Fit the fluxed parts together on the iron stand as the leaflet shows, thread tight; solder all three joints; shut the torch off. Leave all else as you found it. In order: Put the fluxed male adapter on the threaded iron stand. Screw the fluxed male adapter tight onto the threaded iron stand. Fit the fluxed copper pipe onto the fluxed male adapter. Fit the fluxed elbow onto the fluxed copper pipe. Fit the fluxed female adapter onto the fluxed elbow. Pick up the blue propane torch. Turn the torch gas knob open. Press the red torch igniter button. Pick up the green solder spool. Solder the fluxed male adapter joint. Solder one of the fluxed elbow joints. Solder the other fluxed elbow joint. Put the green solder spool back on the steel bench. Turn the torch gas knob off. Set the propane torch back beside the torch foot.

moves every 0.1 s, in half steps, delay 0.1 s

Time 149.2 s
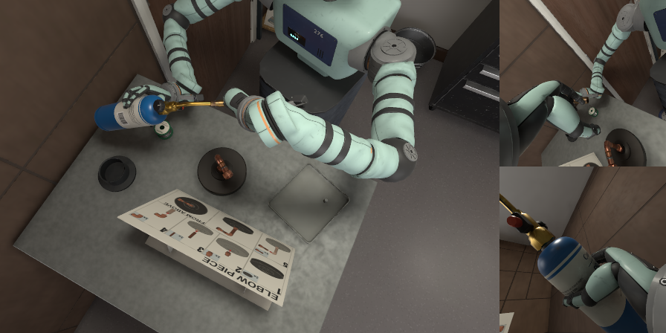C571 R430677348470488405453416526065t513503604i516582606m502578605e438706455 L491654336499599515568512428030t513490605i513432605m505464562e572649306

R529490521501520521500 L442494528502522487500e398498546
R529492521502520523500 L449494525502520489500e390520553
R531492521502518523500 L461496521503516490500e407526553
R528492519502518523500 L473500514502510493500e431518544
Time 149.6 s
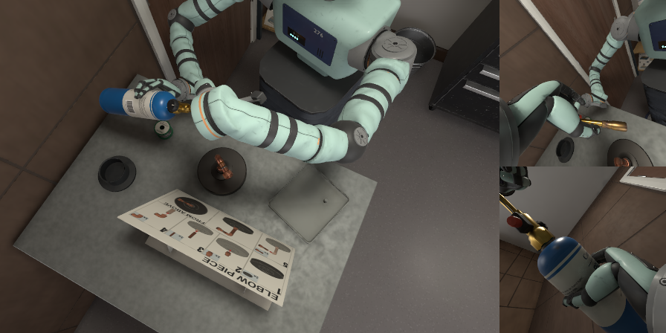C571 R435676353459483411471409531065t513503604i516582606m503578605e441711456 L478654342512598517556507418030t513490605i513432605m505464562e549649316

R528490519500520523500t503544490i501483502 L490498508499504496500e461508527
R530492519502520523500 Le487506511
R532490518502520523500
R530492519501520521500
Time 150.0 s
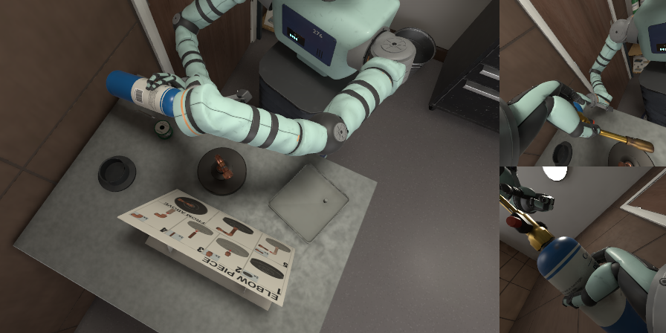C571 R440676358449476417491406533065t513503604i517582606m503578605e444716457 L475654343515597516554506416030t513490605i513432605m505464562e540651322

R528494519501520521500
R527494520502520523500
R527492520502520523500
R526492518501520521500
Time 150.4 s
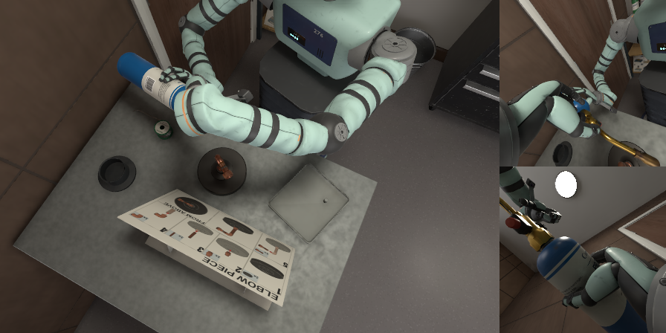C571 R446675363441468426511406532065t513503604i517582606m503578605e448721458 L475654343515597516554506416030t513490605i513432605m505464562e540651322

R525492516502516518500
R522492513501512515500
R513492506501508508500t501545490i500484502
hold
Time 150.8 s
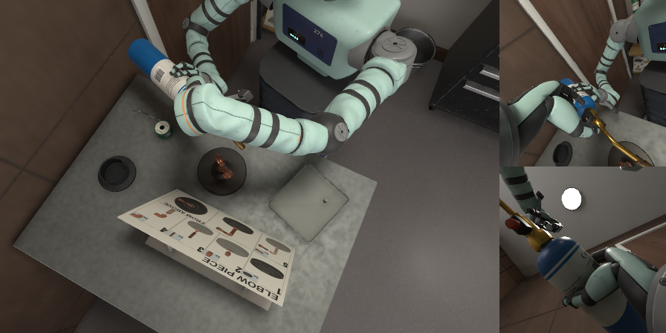C571 R450675366437461433525408529065t513503604i518582606m503578605e451724460 L476654343515597516554506416030t513490605i513432605m505464562e540651322

R502494499501500502500
hold
hold
hold
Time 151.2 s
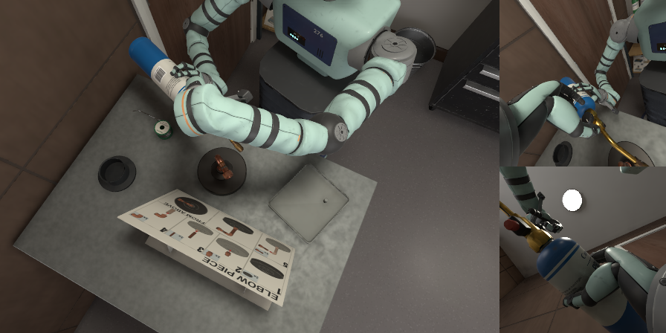C571 R450675366437461433526408529065t512503604i518582606m503578605e451724460 L475654343515597516554506416030t513490605i513432605m505464562e540651322

hold
L507496502
R504492499 L510496503
hold
R504492501503500501500
hold
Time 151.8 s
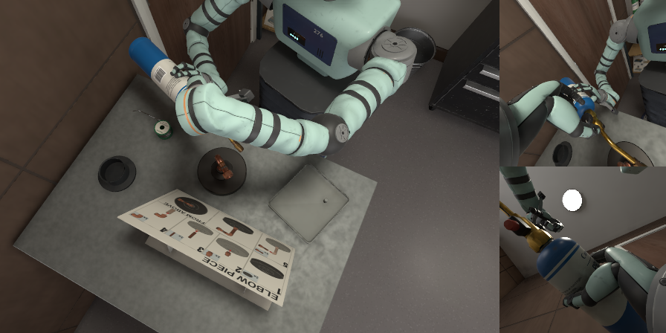C571 R450675366437461433526408529065t512503604i518582606m503578605e451724460 L476654343515597516554506416030t513490605i513432605m505464562e541652321

Rt503545489i499484502
L499500503t500501500i500499500
L485512505497502499500
L473522508495502498500
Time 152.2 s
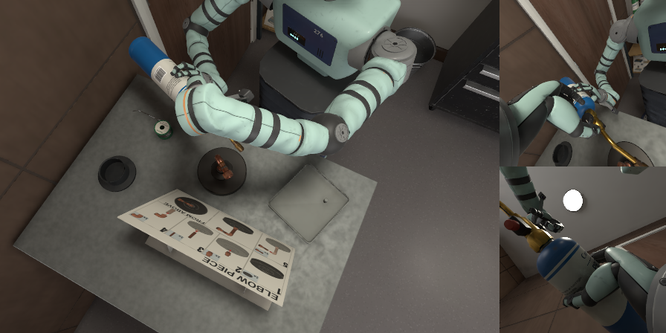C571 R451675366437461433527408528065t512503604i518582606m503578605e451724460 L476654343515597516554506416030t513490605i513432605m505464562e540652322

L471526508495500498500
L477526508496500499500
L491522505
L504518505498500501500
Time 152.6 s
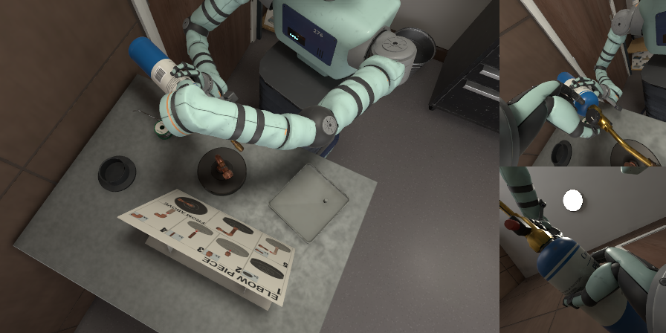C571 R450675366437461433527408528065t512503604i518582606m503578605e451724460 L469660344518598513553502415031t513491605i513431605m505464562e535653327

L510518505
L510516503
hold
hold
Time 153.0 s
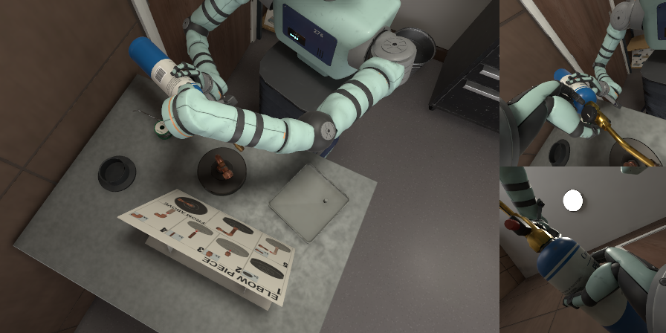C571 R451675366437461433527408528065t512503604i518582606m503578605e451724460 L469665345517598512553501415031t513491605i513431605m505464562e536657325

hold
Rt504545489i499484502 Lt500497500i500504500
Lt500495500i500505500
Li500505500
